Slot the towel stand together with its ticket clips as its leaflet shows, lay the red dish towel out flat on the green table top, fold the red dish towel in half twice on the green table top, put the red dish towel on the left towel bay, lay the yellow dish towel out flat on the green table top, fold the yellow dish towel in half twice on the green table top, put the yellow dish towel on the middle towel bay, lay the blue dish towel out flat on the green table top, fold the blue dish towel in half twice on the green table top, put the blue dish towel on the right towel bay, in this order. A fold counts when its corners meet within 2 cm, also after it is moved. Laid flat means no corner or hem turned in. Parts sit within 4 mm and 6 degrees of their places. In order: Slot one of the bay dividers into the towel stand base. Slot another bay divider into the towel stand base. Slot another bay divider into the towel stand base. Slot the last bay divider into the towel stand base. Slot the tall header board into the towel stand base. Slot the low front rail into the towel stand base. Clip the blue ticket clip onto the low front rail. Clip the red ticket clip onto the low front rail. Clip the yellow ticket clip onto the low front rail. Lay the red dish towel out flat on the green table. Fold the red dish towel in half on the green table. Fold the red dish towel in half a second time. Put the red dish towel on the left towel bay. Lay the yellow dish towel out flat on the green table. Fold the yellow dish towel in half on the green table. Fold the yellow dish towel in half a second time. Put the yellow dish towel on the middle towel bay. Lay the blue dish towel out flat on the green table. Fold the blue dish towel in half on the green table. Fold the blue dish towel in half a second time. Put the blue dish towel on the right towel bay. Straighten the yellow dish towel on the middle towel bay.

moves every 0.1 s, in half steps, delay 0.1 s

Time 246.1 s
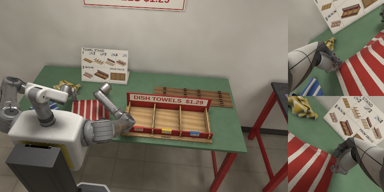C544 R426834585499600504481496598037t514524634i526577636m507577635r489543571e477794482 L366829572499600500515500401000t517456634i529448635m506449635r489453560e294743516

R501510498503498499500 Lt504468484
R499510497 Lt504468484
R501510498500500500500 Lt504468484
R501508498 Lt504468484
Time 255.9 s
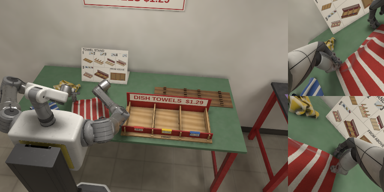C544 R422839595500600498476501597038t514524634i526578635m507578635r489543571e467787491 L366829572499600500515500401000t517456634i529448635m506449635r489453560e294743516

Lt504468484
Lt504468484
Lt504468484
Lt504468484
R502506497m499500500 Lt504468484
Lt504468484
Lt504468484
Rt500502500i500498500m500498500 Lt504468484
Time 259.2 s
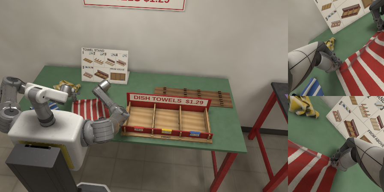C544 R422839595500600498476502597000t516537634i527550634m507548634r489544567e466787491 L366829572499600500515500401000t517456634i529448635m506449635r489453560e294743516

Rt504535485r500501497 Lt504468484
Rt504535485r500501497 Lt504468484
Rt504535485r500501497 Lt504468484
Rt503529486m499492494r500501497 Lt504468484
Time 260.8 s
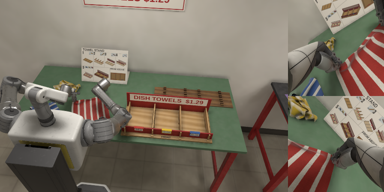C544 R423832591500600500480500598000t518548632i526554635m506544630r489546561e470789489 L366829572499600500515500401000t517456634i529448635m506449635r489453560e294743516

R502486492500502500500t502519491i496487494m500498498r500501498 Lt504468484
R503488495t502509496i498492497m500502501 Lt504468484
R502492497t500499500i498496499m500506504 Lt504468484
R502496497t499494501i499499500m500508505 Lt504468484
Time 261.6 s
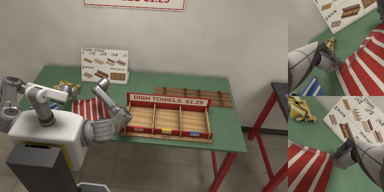C544 R423829590500600500481500598000t518547632i526556636m506547631r489546562e471789489 L366829572499600500515500401000t517456634i529448635m506449635r489453560e294743516

R499500497502500501500t498489501i501507501m500515505r500499503 Lt504468484
R500500496t495473503i503524503m500527506r500499505 Lt504468484
R500502496500498500500t494467501i502538501m500542503r500499506 Lt504468484
R502504497500496500500t495470500i499530499m500531500r500499506 Lt504468484
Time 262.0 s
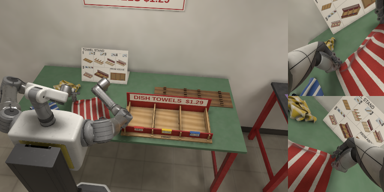C544 R423830590500600500481500598023t515530634i528570638m506567637r489544567e472789488 L366829572499600500515500401000t517456634i529448635m506449635r489453560e294743516

R500506496t497483499m501520498 Lt504468484
R501506494502496501500i498505498 Lt504468484
R500504496 Lt504468484
R502504497502496501500 Lt504468484
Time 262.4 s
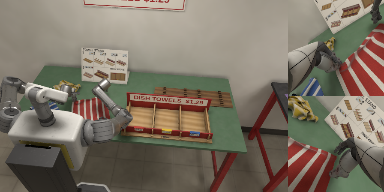C544 R423832590500600501478499598070t512507634i526593636m506594636r489543572e472790488 L366829572499600500515500401000t517456634i529448635m506449635r489453560e294743516

R500506496 Lt504468484
R500506496501496498500t500501501 Lt504468484
R500506496501496498500 Lt504468484
R500504496502496501500t500501500 Lt504468484
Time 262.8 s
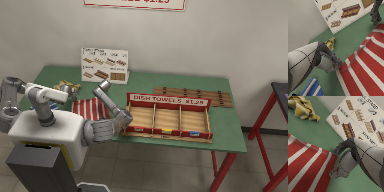C544 R423833589500600501475499597071t511507634i526594636m507594636r489543572e473790487 L366829572499600500515500401000t517456634i529448635m506449635r489453560e294743516

R500506496 Lt504468484
R501506494500496500500 Lt504468484
R501506494500496500500 Lt504468484
R500504496502496501500 Lt504468484
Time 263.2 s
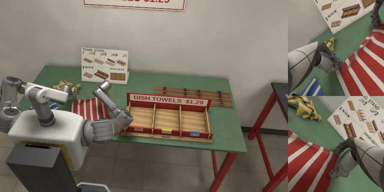C544 R423835589500600502473498596070t512508634i526594636m507594636r489543572e473791486 L366829572499600500515500401000t517456634i529448635m506449635r489453560e294743516

R500504496 Lt504468484
R502506497500498500500 Lt504468484
R502506497500498500500 Lt504468484
R501504498 Lt504468484
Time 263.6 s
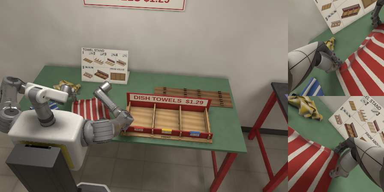C544 R423836588499600502471498596070t512508634i526594636m507594636r489543572e474791486 L366829572499600500515500401000t517456634i529448635m506449635r489453560e294743516

R499504497 Lt504468484
R499504497 Lt504468484
R501504498 Lt504468484
R501502498 Lt504468484
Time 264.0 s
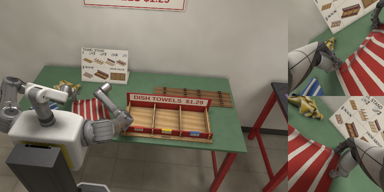C544 R423838588499600502471498596070t512508634i526594636m507594636r489543572e473792485 L366829572499600500515500401000t517456634i529448635m506449635r489453560e294743516

Lt504468484
Lt504468484
Lt504468484
Lt504468484
Lt504468484
R501502498 Lt504468484
R501504498 Lt504468484
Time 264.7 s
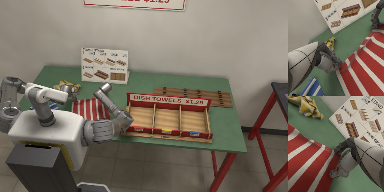C544 R423838588499600502471498596070t512508634i526594636m507594636r489543572e473792485 L366829572499600500515500401000t517456634i529448635m506449635r489453560e294743516

R499506497 Lt504468484
R500506496 Lt504468484
R502508497 Lt504468484
Lt504468484
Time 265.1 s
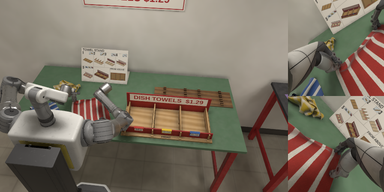C544 R423839588499600502470498595070t512508634i526594636m507594636r489543572e473792485 L366829572499600500515500401000t517456634i529448635m506449635r489453560e294743516

Lt504468484
R502506497 Lt504468484
Lt504468484
Rt500501501 Lt504468484
Lt504468484
Rm500499500 Lt504468484
Ri499501500 Lt504468484
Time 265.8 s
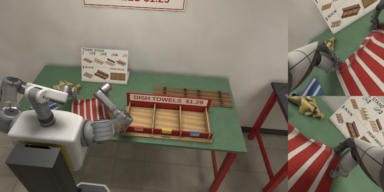C544 R423839588500600502470498595070t512508634i526594636m507594635r489543572e473792486 L366829572499600500515500401000t517456634i529448635m506449635r489453560e294743516

Rt501504500i499497500m500495500 Lt504468484
Rt501507500i500494500m500492500 Lt504468484
Rt502510500i500490500m500490500 Lt504468484
Rt502511500i500490500m500489500 Lt504468484
R501506498i500489500m500490500 Lt504468484
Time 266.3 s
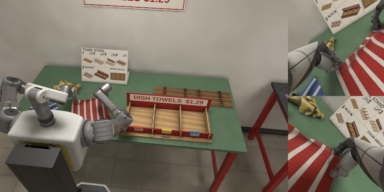C544 R423839588500600501470499596064t512509634i526590636m507588635r489543572e473792486 L366829572499600500515500401000t517456634i529448635m506449635r489453560e294743516

Rt502510500i500494500m500495500 Lt504468484
Rt502511500i500494500m500496500 Lt504468484
Rt500504499i500496499m500498499 Lt504468484
Rt501516497i499490497m500491497r500500497 Lt504468484
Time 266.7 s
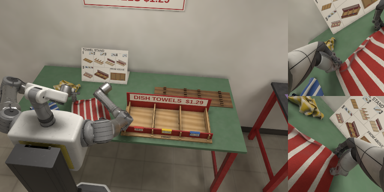C544 R423839588500600501470498596045t513517634i526579636m507578635r489543572e473792486 L366829572499600500515500401000t517456634i529448635m506449635r489453560e294743516

Rt502528493i498484496m500484495 Lt504468484
Rt503530492i498485496m500485495r500500497 Lt504468484
Rt501520495i499489498m500490498r500500497 Lt504468484
Rt499503500i500495500m500496501r500500497 Lt504468484
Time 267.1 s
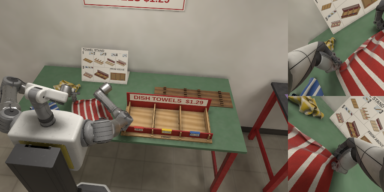C544 R423840588499600502470498596014t516535631i524566633m507566632r489543569e472792485 L366830572499600500515500401000t517456634i529448635m506449635r489453560e294743516

R502498497t498496502i501499501m500499502r500500497 Lt504468484
Rt498494503i501499502m500499502r500501497 Lt504468484
Rt498496502i501498501m500498501r500501497 Lt504468484
Rt499499501r500501497 Lt504468484
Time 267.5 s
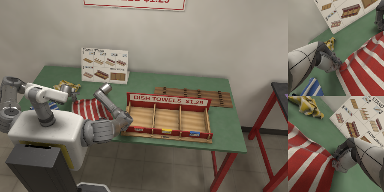C544 R423840588499600502470498596004t517541630i524561633m507561633r489543566e473792485 L366829572499600500515500401000t517456634i529448635m506449635r489453560e294743516

Rt499501501i500498500m500497500r500501497 Lt504468484
Rt499499501m500499500 Lt504468484
Rt499498501r500501499 Lt504468484
Rt500504499i499496499m500496499r500500502 Lt504468484
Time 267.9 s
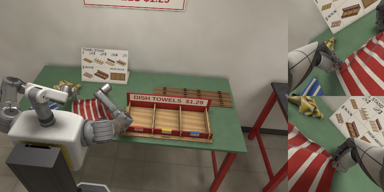C544 R423839588499600502470498596004t517539632i525559634m507559634r489545561e473792485 L366829572499600500515500401000t517456634i529448635m506449635r489453560e294743516

Rt501514495i499491497m499491497 Lt504468484
Rt502524490i498487495m499487494r500500501 Lt504468484
Rt502525490i498487495m499488494r500501499 Lt504468484
Rt502525490i497487495m499488494r500501498 Lt504468484
Rt502525490m498487494r500501498 Lt504468484
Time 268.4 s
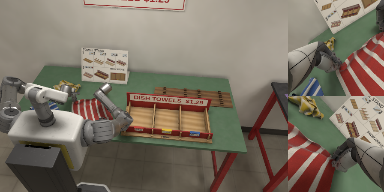C544 R423839588499600502470498596000t517540632i526557634m507556634r489545563e473792485 L366829572499600500515500401000t517456634i529448635m506449635r489453560e294743516

Rt503526489i496486494m498485493 Lt504468484
Rt503527488i496485494 Lt504468484
Rt503527488 Lt504468484
Rt503528488i496485494m499485492 Lt504468484
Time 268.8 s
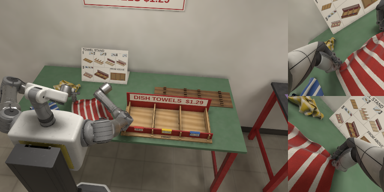C544 R423839588499600502470498596000t517540633i526556635m506555634r489546561e473792485 L366829572499600500515500401000t517456634i529448635m506449635r489453560e294743516

R503500495t503528488i496485494 Lt504468484
R501496494t503529488 Lt504468484
R502492492500504500500t503529487i495485493 Lt504468484
R503486490498506499500t503529487m500484491 Lt504468484
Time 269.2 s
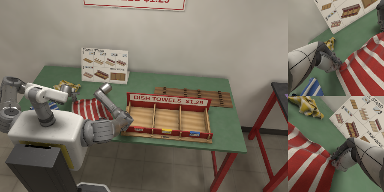C544 R423839588499600502470498596000t517540633i527555635m505555635r489546561e473792485 L366830572499600500515500401000t517456634i529448635m506449635r489453560e294743516

R503480490498506499500t503530487i495484493r500500499 Lt504468484
R502476492500504500500t503530487m500485492 Lt504468484
R502476492500504500500t503530487 Lt504468484
R503478490498506499500t503529487i493487495m499485492 Lt504468484
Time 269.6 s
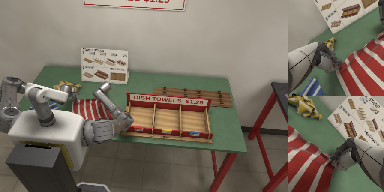C544 R424835587500600502474498597000t517541633i529552634m506553634r489546560e474793485 L366829572499600500515500401000t517456634i529448635m506449635r489453560e294743516

R503478490498506499500t503529487m499485492 Lt504468484
R503478490497506501500t503530487 Lt504468484
R505480491497506501500t504531486i492487494m499485492 Lt504468484
R504484493500504500500t504532486m498484491 Lt504468484
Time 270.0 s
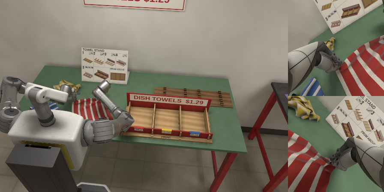C544 R424831585500600500479500598000t517541634i528551635m506552635r489546560e474792484 L366829572499600500515500401000t517456634i529448635m506449635r489453560e294743516

R503488495t504532486 Lt504468484
R500492496500502500500t504532486 Lt504468484
Rt504532486 Lt504468484
Rt504532485i492486493 Lt504468484
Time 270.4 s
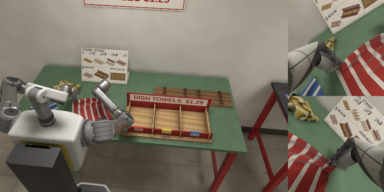C544 R425829584500600500481500598000t517541634i528551635m507552635r489546560e475792484 L366829572499600500515500401000t517456634i529448635m506449635r489453560e294743516

Rt504532485 Lt504468484
Rt504532485 Lt504468484
Rt504532485i493484492 Lt504468484
Rt504532485i493483492 Lt504468484
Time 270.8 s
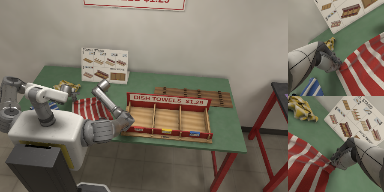C544 R425829584500600500481500598000t517541634i527553635m507552635r489546560e475792484 L366829572499600500515500401000t517456634i529448635m506449635r489453560e294743516

R501494494t504532485 L502492497t504468484
R502486488498502499500t504532485 L501486494498500499500t504468484
R507474476498504499500t504532485 L502474488498502499500t504468484
R506460465497506501500t504532485 L505460480497504501500t504468484
R510450455496506500500t504532485 L507448476496506500500t504468484
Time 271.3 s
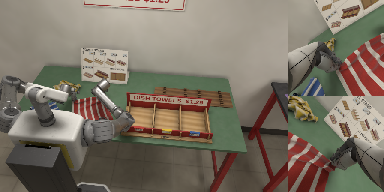C544 R425826582500600499483501598000t517541634i527552635m507552635r489546560e476793484 L366827571500600499514499401000t517456634i529448635m506449635r489453560e293741515

R510444450494506499500t504532485 L509442475494506499500t504468484e490454501
R511442449493508500500t504532485e517494498 L508440474494506499500t504468484
R510440446493508500500t504532485e514490499 L509440473493508500500t504468484
R510438446494508499500t504532485e511488501 L508438474495508501500t504468484
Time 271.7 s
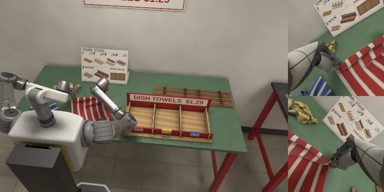C544 R427815572500600496488504599000t517541634i527552635m507552635r489546560e480794482 L368816566501600495510495401000t517456634i529448635m506449635r489453560e290732515

R510442446492510498500t504532485 L509442473493506500500t504468484
R511440449492510498500t504532485 L509440473494506499500t504468484
R511440449493508500500t504532485 L509440473494508499500t504468484
R510440446493508500500t504532485 L506438473493508500500t504468484
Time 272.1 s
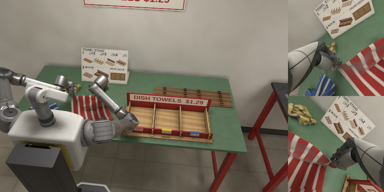C544 R430803561500600492495508600000t517541634i527552635m507552635r489546560e482792481 L370803561500600491504491400000t518456634i529448635m506449635r489453560e288723514

R510440446491508499500t504532485e521472516 L507438472493506500500t504468484
R507440447491506499500t504532485e539450525 L506440469493506500500t504468484
R506438448489504499500t504532485e546440529 L506440465490508501500t504468484
R505438450487502499500t504532485e548428532 L504438461490508501500t504468484
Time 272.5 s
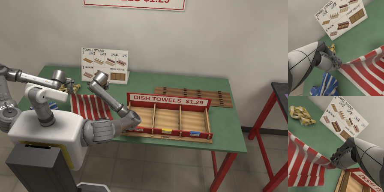C544 R432792551500599488500512599000t517541634i527552635m507552635r489546560e487787484 L371792556500599487500487401000t518456634i529448635m506449635r489453560e286714512

R501436450486500501500t504532485e557408533 L500438456487508502500t504468484
R499436449484500500500t504532485e561394530 L500440452485508503500t504469484
R499436449484498500500t504532485e555392525 L501438450485508503500t504469484
R501436450484498500500t504532485e542402519 L499440449485508503500t504469485
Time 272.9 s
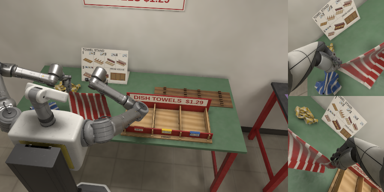C544 R432778539500598478501522598000t517541634i527552635m507552635r489546560e499770490 L371777545498598478494478403000t518455634i529448635m506449635r489453560e284704509

R499436449483498502500t504532485e535404515 L498438451485508503500t504469485
R498436451483498502500t504532485e530402512 L498440451485508503500t504469485
R498436451483498502500t504532485e528398507 L498438451485508503500t504469485
R499436449483498502500t504532485e531394499 L498438451482508503500t504469485
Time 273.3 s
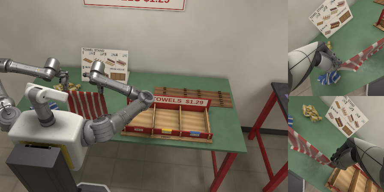C544 R433765528501595468500532595000t517541634i528552635m507552635r489546560e507749493 L371765534495595468488468406000t518455634i529448635m506449635r489453560e283695505

R499438449483498502500t504532485e524394495 L498440451482508503500t504469485
R499436449484498500500t504532485e522392490 L498438451485508503500t504469485e504480493
R499436449484498500500t504532485e518392485 L498438451485508503500t504469485e503464483
R497440452485500503500t504532485e515398478 L497444452485508503500t504469485e505462482
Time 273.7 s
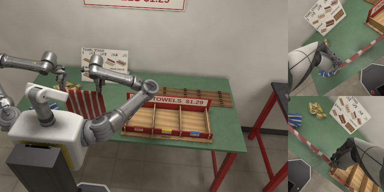C544 R433752517502590457498543590000t517541634i528552635m507552635r489546560e513726492 L371751524492590458483457411000t518455634i529447635m506449635r489453560e283687502

R498444455485500503500t504532485e512404475 L500446456486506504500t504469485
R500454463488500500500t504532485e508422477 L499458465489506503500t504469485
R500468477493498500500t504532485e503446483 L500470477492504502500t504469485
R498482487495498501500t504532485 L500484488t504469485
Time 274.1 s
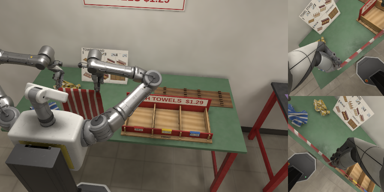C544 R433742508502586449498551586000t517541634i528552635m507552635r489546560e516706487 L371741515488586451480450416000t518455634i529447635m506448635r489453560e283680498

Rt504532485 Lt504469485
Rt504532485 L498498499498500499500t504469485
Rt504532485 Lt504469485
R500496496t504532485 Lt504469485
